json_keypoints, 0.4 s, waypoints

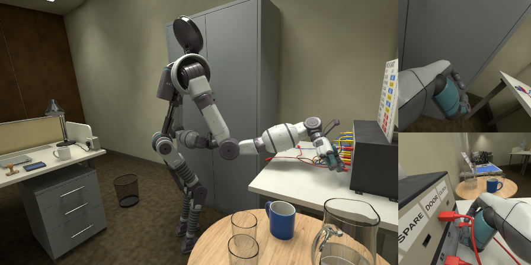R 518 -799 839, 27 -58 -77, -89 -45 2, 1, tips 24 43 133, 27 72 135, 9 56 79. L 345 -118 756, 68 -54 -49, -61 -79 1, 5, tips 24 -40 133, 26 -77 135, 8 -54 93. Base. Camera -305 -1346 1251, 30 92 -24, 94 -33 -7
{"right": {"points": [485.8, -729.5, 931.8, 527.4, -794.1, 839.1, 508.7, -803.5, 839.6], "thumb": [24.2, 42.7, 132.9], "index": [27.1, 72.0, 135.5], "middle": [8.9, 56.0, 78.6]}, "left": {"points": [263.2, -53.8, 815.1, 337.5, -128.1, 756.0, 353.0, -108.3, 755.8], "thumb": [24.1, -40.1, 133.2], "index": [26.4, -77.0, 135.0], "middle": [8.4, -54.1, 92.6]}, "base": [0.0, 0.0, 0.000]}

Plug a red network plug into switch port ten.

{"right": {"points": [489.5, -735.4, 932.6, 530.2, -800.5, 839.8, 512.3, -809.3, 840.3], "thumb": [27.2, 61.6, 122.8], "index": [30.9, 53.3, 124.2], "middle": [8.9, 56.0, 78.5]}, "left": {"points": [263.2, -53.7, 814.9, 337.6, -128.1, 755.8, 353.0, -108.3, 755.6], "thumb": [23.6, -40.2, 133.3], "index": [25.6, -77.0, 135.8], "middle": [8.4, -54.4, 92.1]}, "base": [0.0, -0.1, 0.000]}
